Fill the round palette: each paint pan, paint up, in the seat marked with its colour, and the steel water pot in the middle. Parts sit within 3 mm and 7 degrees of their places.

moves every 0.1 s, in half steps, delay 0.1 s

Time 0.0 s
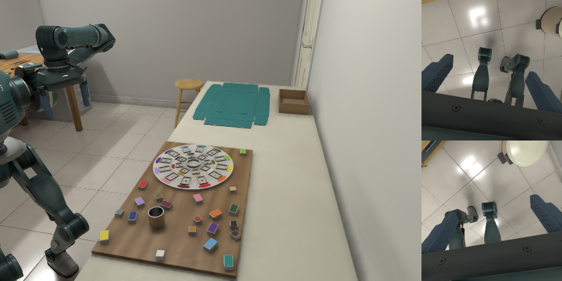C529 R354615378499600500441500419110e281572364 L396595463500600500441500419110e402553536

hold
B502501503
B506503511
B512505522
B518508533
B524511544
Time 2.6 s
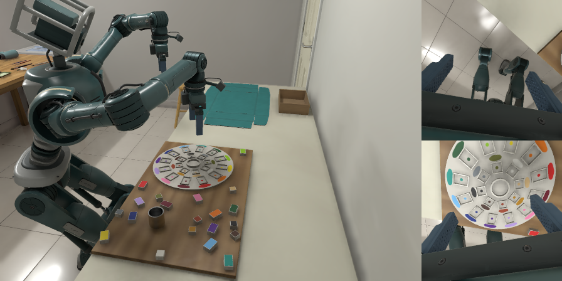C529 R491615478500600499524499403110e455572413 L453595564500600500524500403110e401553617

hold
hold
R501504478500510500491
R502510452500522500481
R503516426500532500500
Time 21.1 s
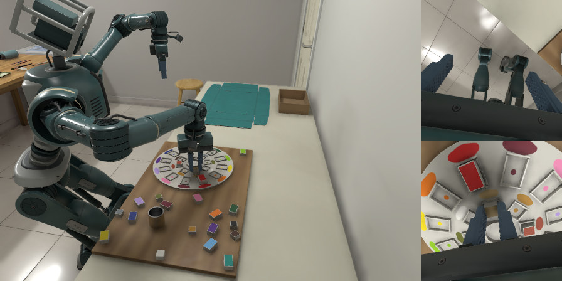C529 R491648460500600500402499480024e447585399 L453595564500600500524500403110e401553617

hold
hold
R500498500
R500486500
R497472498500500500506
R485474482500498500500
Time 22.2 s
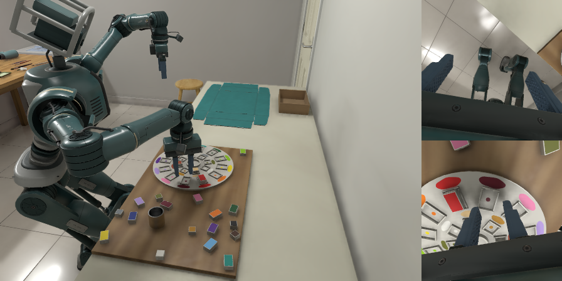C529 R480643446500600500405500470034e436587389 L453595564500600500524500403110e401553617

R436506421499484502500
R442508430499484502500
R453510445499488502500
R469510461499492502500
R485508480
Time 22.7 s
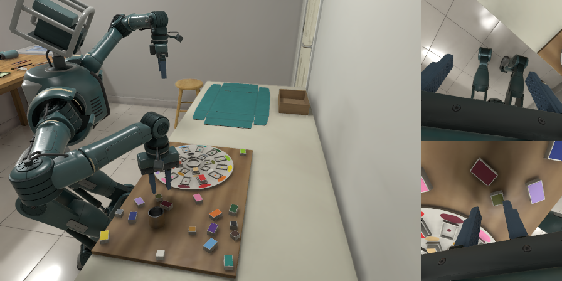C529 R465645428500600499409500458034e410598377 L453595564500600500524500403110e401553617

hold
R500500500500500500500
hold
R500502500
R500512500
R500520500500500500492
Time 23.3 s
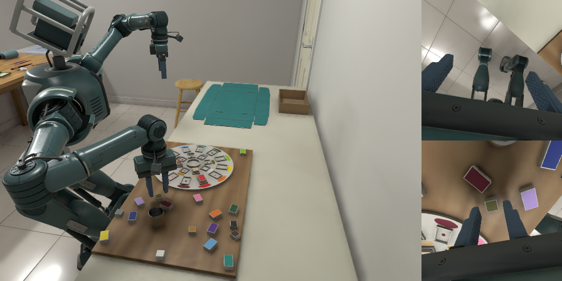C529 R465646427500600499409499458034e409599377 L453595564500600500524500403110e401553617

R500520500
R500516500
hold
hold
R500500500
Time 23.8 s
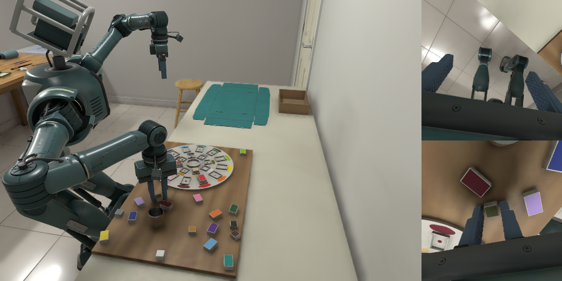C529 R465649427500600499409499458026e409599377 L453595564500600500524500403110e401553617

R500500500500500500488
hold
hold
hold
R500492500
R500480500
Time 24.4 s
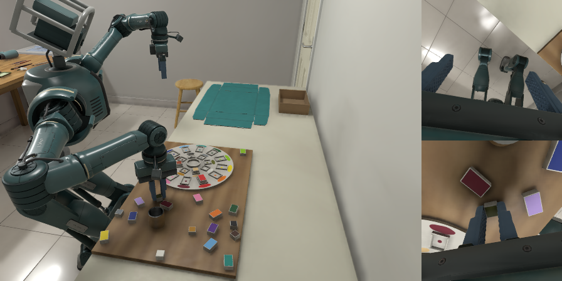C529 R465649427500600499409499458018e409599377 L453595564500600500524500403110e401553617

R508468510500502500500
R520464527500504500500
R536468547500506500500
R550480564500510500500e581458530
R558490577500512500500e592452540
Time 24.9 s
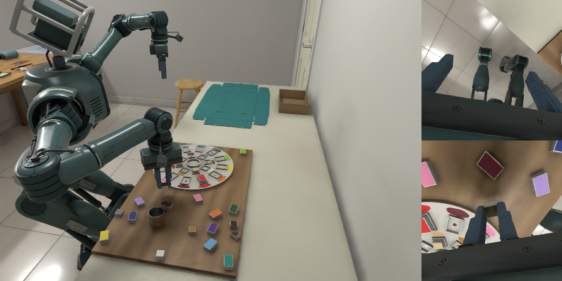C529 R471642436499600499408499462018e421593381 L453595564500600500523500403110e401552617

R561496580500510500500e592452550
R561500580501510498500
R563500581501512498500
R561502580501512498500
R561502580500510500500
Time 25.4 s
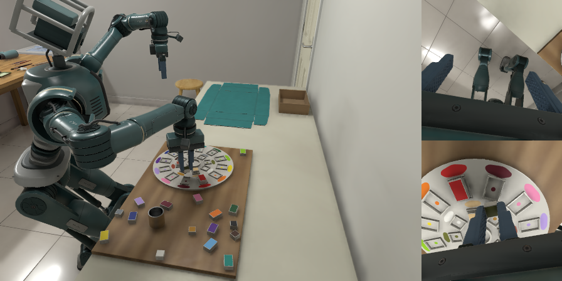C529 R487641457499600499404499471018e443583396 L453595564500600500524500403110e401552617

R558504577501510498500
R556508573501510498500e555486571
R546514559501508498500
R535516544500506497500
R520514527
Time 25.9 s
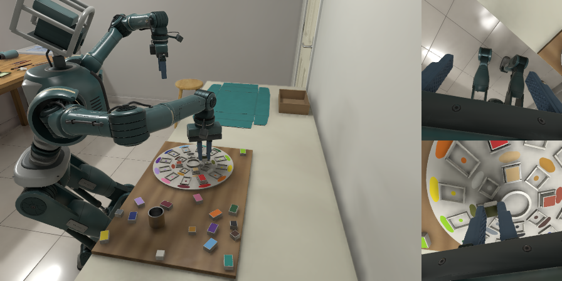C529 R500644474500600499402499479018e457581412 L453595564500600500524500403110e401553617

R509506511500502500500
hold
hold
hold
R500506500
R500512500
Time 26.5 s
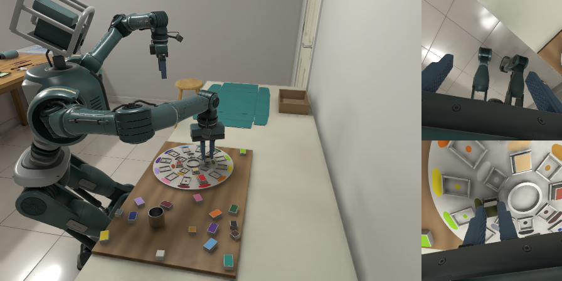C529 R501645475500600499402499480018e458581414 L453595564500600500524500403110e401553617

R498516499
R498514499500500500510
R501510498500500500508
hold
R500500500
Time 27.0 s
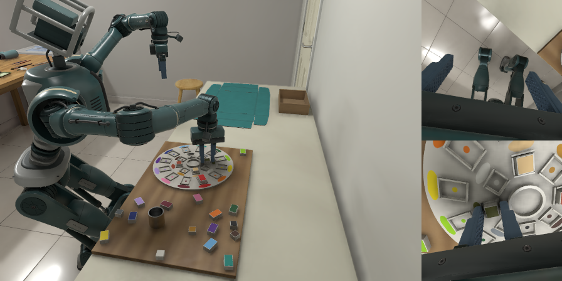C529 R501648475499600499402499480026e458583414 L453595564500600500524500403110e401553617

R499496502
R500484500
R502472497500500500510
R506474477500506500500
R513486453500512500500
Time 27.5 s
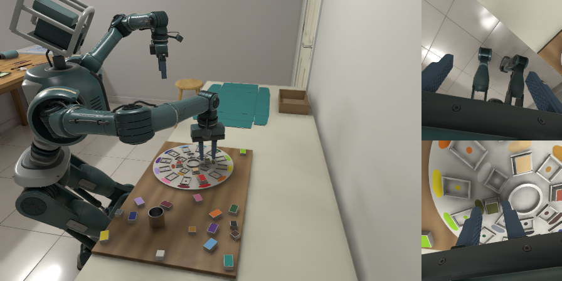C529 R501644474500600499402500481036e457581413 L453595564500600500524500403110e401553617

R523496426500518500500
R531498407500522500500
R532498398500526500500e472504460
R531500397500526500500e474500467
R531500397500526500500
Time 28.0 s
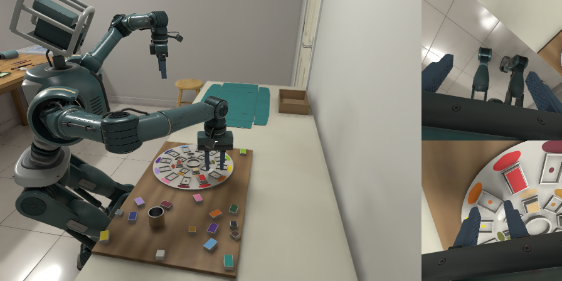C529 R508643453500600500400500499036e452583405 L453595564500600500523500403110e401553617

R532500398500526500500
R534502396498526499500
R532504398498526499500
R529506403498524499500
R526508414500522500500
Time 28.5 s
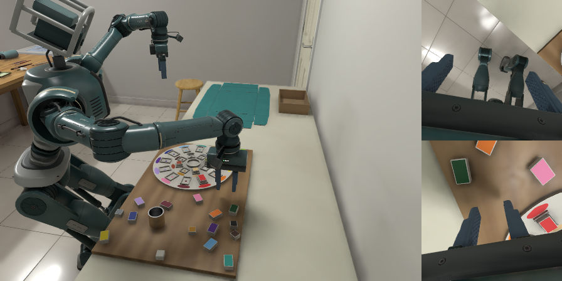C529 R517644425500600500403500524036e447585398 L453595564500600500524500403110e401553617

R521510432500516500500
R515508454498510499500
R508506479498506499500
R503502492
hold
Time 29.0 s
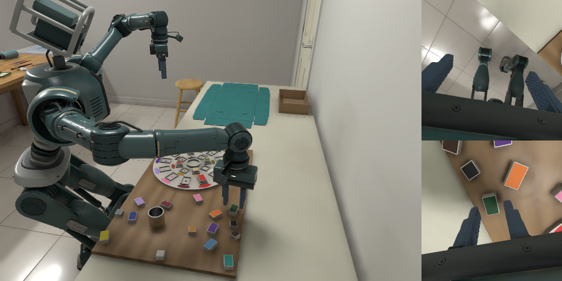C529 R521646414500600500405500533036e447587399 L453595564500600500524500403110e401553617

hold
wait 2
R500512500
R500522500500500500492
R500524500
R500516500
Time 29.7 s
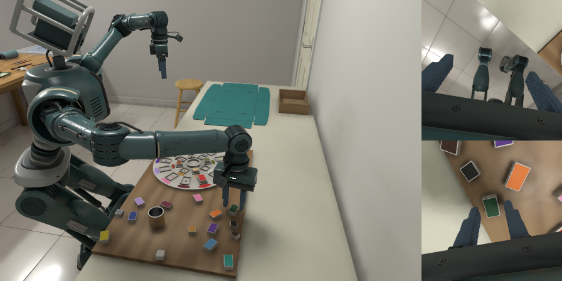C529 R521648414500600500405500532032e447588399 L453595564500600500524500403110e401553617

hold
R500502500
R500500500500500500488
hold
hold
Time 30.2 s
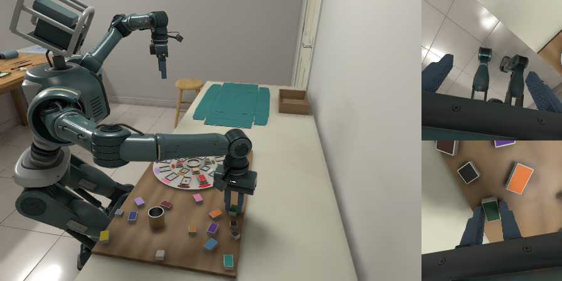C529 R521650414500600500405500532021e447588399 L453595564500600500524500403110e401553617

hold
R500498500
R500484500
R499468504
R496458527500502500500
R490458552500506500500e503474507
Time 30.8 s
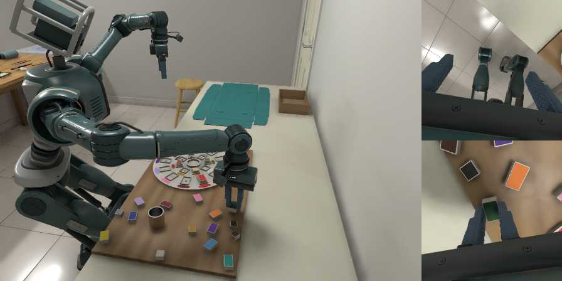C529 R520645416500600500406500533020e447587399 L453595564500600500524500403110e401553617

R485468580500510500500
R482482599500514500500
R479494610502516501500
R480498613502516501500
R477500613502516501500
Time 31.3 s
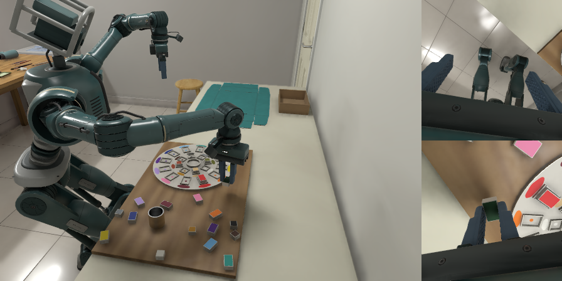C529 R515640441500600499410500544020e450582403 L453595564500600500524500403110e401553617

R478500612500516500500
R481500611500516500500e529484545
R480502613500516500500e531480553
R478502612500516500500
R479506610500516500500
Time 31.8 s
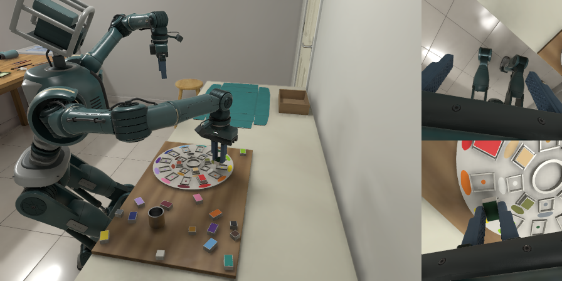C529 R509640470500600499417500556020e458579416 L453595564500600500524500403110e401553617

R481510604503514500500
R482516595503514500500
R486520573500510500500
R492522550500506500500
R496514527500504500500
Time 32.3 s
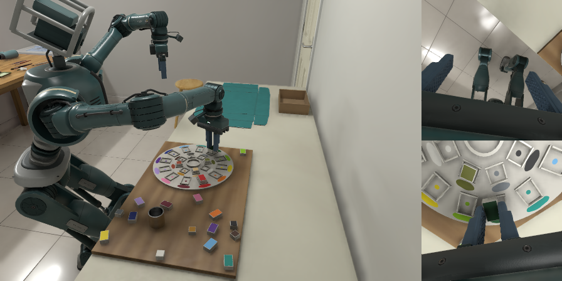C529 R505644491500600499424500564020e464579429 L453595564500600500524500403110e401553617

hold
hold
hold
hold
R501506498
R501512498
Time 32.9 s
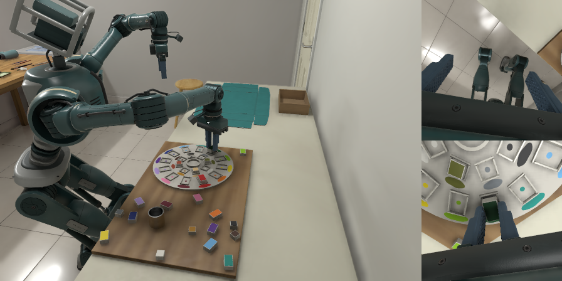C529 R505645492500600499424500565020e464580430 L453595564500600500524500403110e401553617

R501516498
R500514500500500500510
R500508500500500500508
hold
hold
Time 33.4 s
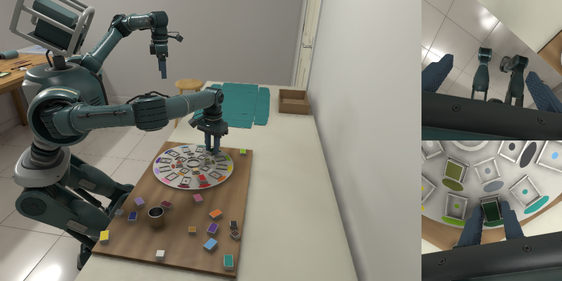C529 R505648492499600499424500565028e465581430 L453595564500600500524500403110e401553617

R500498500
R500486500
R503472500500498500508
R516474501500486500500
R532486503500472500500
R552496502500464500500
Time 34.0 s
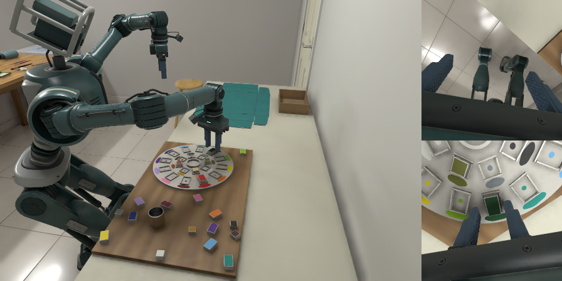C529 R507644492500600499420500560036e465580432 L453595564500600500524500403110e401553617

R568498504500462500500
R574502506500460500500
R574504506500460500500
R571506503501460498500
R564508503500462497500
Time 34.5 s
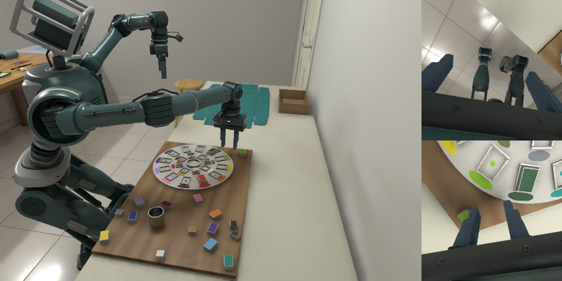C529 R525644493499600500404499529036e469585446 L453595564500600500524500403110e401553617

R549510503500462497500
R533510501498466499500
R517506500500480500500
hold
hold
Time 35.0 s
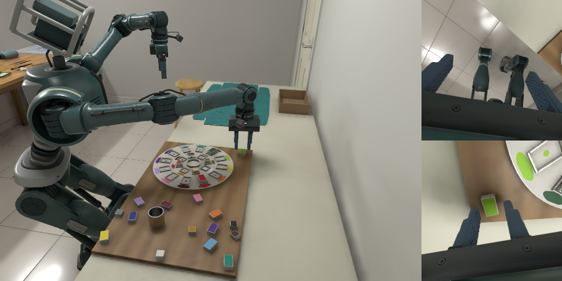C529 R534646494499600500400499504036e469589456 L453595564500600500524500403110e401553617

hold
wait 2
R503500500
hold
R502500501
hold
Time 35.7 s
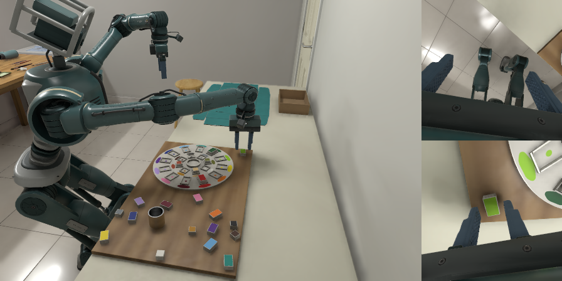C529 R534646494499600500400499504036e469589457 L453595564500600500524500403110e401553617

hold
R500512500
R502522501498500499492
R502522501
R502516501
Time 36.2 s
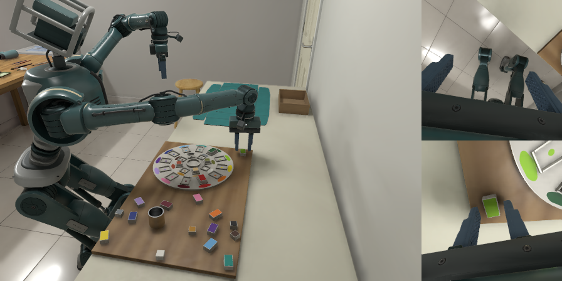C529 R535649494500600499400500504030e469591458 L453595564500600500524500403110e401553617

R500508500
hold
hold
R500500500500500500488
hold
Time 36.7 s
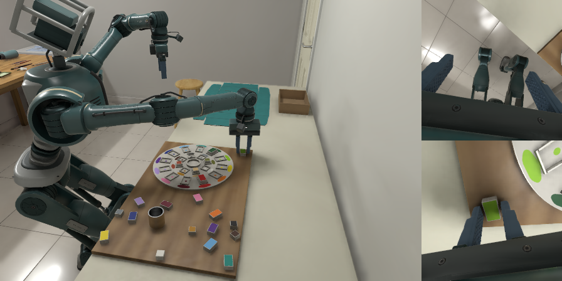C529 R535650494500600499400500504028e469591458 L453595564500600500524500403110e401553617

hold
hold
R500498500
R500486500
R498472499
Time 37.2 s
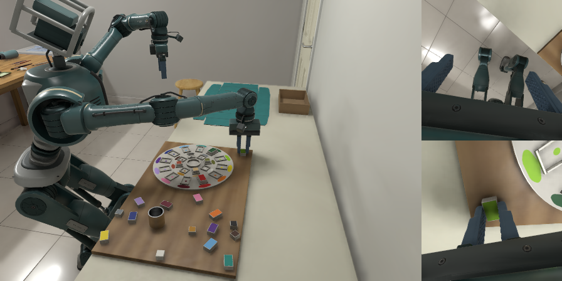C529 R535650494500600499400500504020e469591458 L453595564500600500524500403110e401553617

R495464497500512500500
R489464492502524501500
R481474489502532501500
R474484484500538500500
R472494485500540500500e494478449
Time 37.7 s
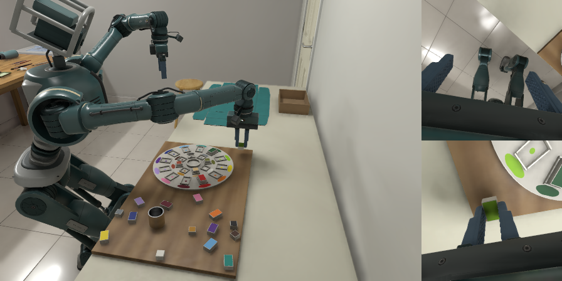C529 R532642493499600499402500521020e469586453 L453595564500600500524500403110e401553617

R472498485500540500500
R472500485502540501500
R473502483502540501500
R474500484500540500500
R474498484500540500500
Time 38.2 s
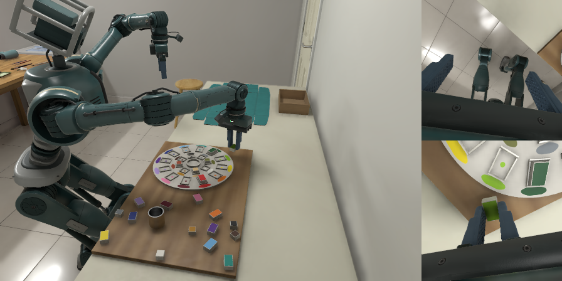C529 R525642488500600500416500554020e468582441 L453595564500600500524500403110e401552617

R473500483500540500500
R473500483500540500500
R473502483500540500500
R474504484500540500500
R474508484502538501500
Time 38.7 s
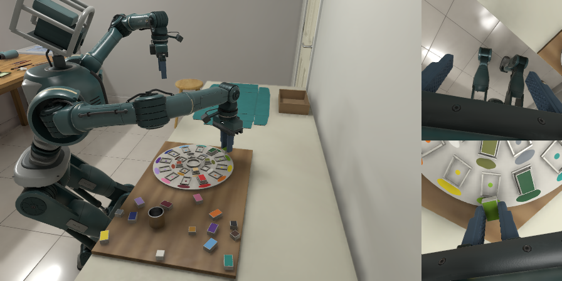C529 R517642484500600499444501583020e465580430 L453595564500600500524500403110e401552617

R478510487502536501500
R482514490500532500500
R487516494499528502500e494494491
R493510495499516502500
hold
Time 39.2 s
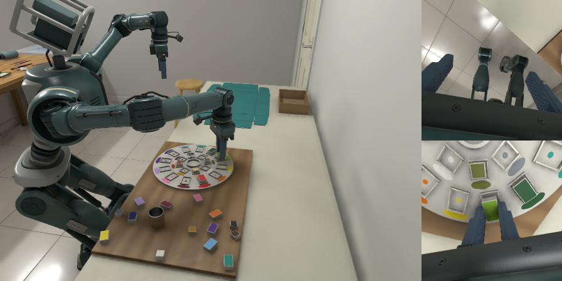C529 R513645481499600499467500594020e463579426 L453595564500600500524500403110e401553617

R499500502
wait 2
R500506500
R500510500
R500514500
R500514500500500500510
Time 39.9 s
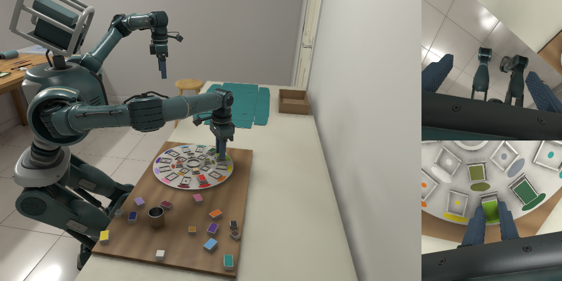C529 R513646481499600499467500594020e463580426 L453595564500600500524500403110e401552617

R500510500500500500508
hold
hold
R500498500
R500484500
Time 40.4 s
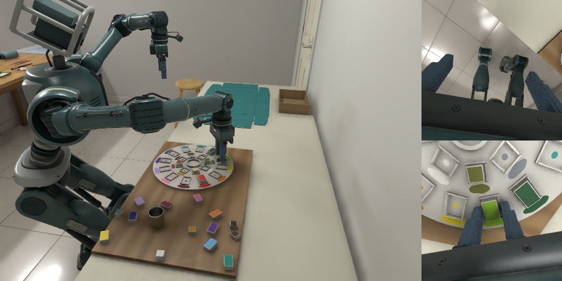C529 R513648481499600499467500594028e463581426 L453595564500600500524500403110e401552617

R501472496500498500506
R503474478500488500500
R505486455500474500500
R504494427500464500500
R507498407500460500500
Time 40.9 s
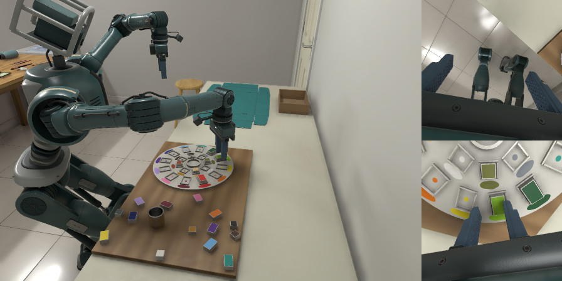C529 R513644475499600499455500589034e461580420 L453595564500600500524500403110e401553617

R508500398500460500500
R508500398500460500500
R507500400500460500500
R507500400500460500500
R508500398500460500500
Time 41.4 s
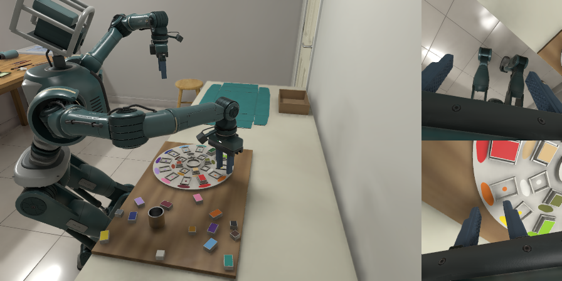C529 R516643449500600500427500568034e453583406 L453595564500600500524500403110e401553617

R508500398500460500500e473504466
R506500397499460502500
R508500398497460500500
R508502398498460499500
R507504403500460500500
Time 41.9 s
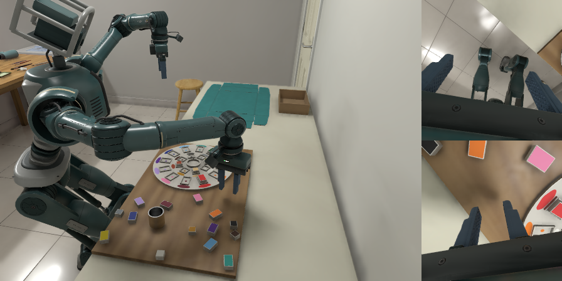C529 R518643425499600500409499541034e447585399 L453595564500600500524500403110e401553617

R506506404500460500500
R505508413498462499500
R505508433498464499500
R505510455500468500500
R502506477500480500500
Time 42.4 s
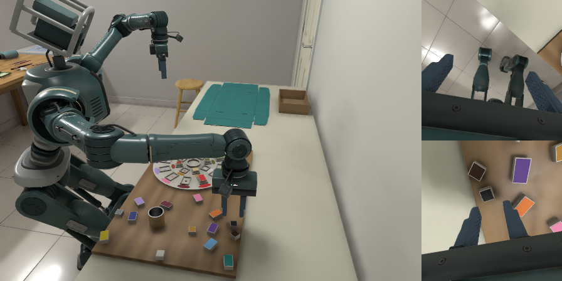C529 R520645402500600500400500508034e444588396 L453595564500600500524500403110e401553617

R500502493
hold
hold
R500512500
R500522500500500500492
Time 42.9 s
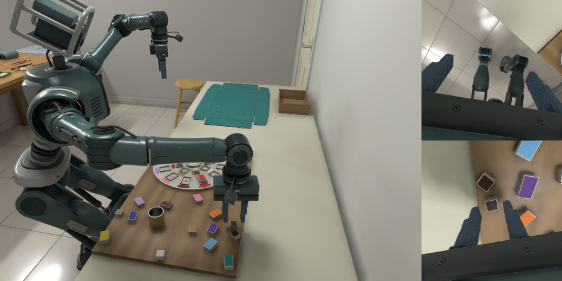C529 R520646399500600500400500500034e445588396 L453595564500600500524500403110e401553617

R500524500
R500516500
R500508500
hold
hold
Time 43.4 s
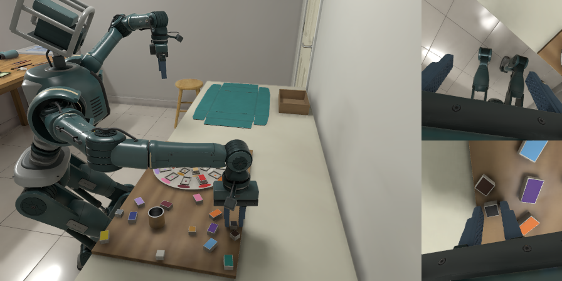C529 R520650399500600500400500500026e445590396 L453595564500600500524500403110e401553617

R500500500500500500488
hold
hold
hold
R500498500
